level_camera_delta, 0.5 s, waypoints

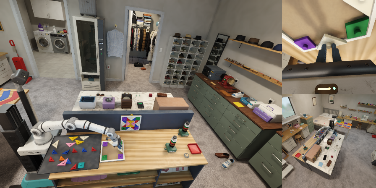R -63 1202 845, 45 89 -4, 9 0 100, 14. Base. Camera 1255, 7 53 85, 99 -13 0

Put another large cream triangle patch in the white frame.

R503517500500500500486 B500500500
